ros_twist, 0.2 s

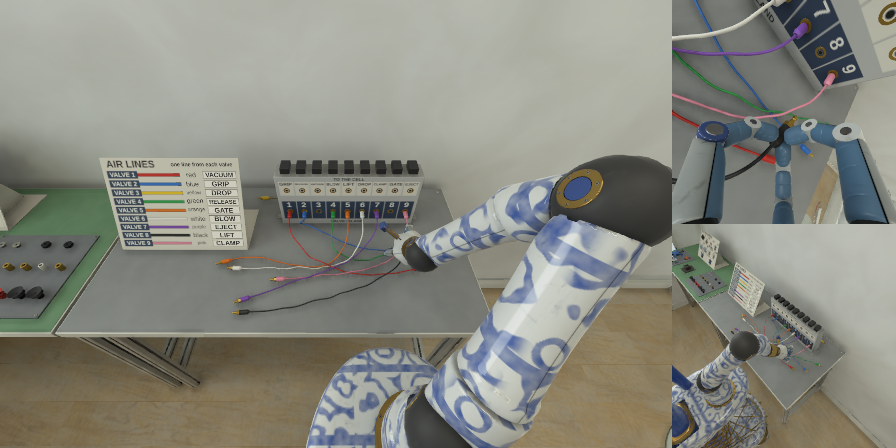R 525 -54 940, 67 -8 -74, 21 -93 30, 9, tips 0 -15 132, 8 5 130, -12 6 132. Base. Head 0 48. Camera 19 151 1594, 67 0 -74, 0 -100 0

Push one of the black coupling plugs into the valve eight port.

twist: {linear: {x: 0.202, y: 0.025, z: -0.046}, angular: {x: -0.18, y: -0.35, z: 0.56}}
gripper: {position: 0.000}
thumb: {thumb_x: 0.000, thumb_y: 0.000, thumb_z: 0.000}
index: {index_x: 0.000, index_y: 0.000, index_z: 0.000}
middle: {middle_x: 0.000, middle_y: 0.000, middle_z: 0.000}
cmd_vel: {linear: {x: 0.000, y: 0.000}, angular: {z: 0.00}}
head: {pan: 0.00, tilt: 0.00}
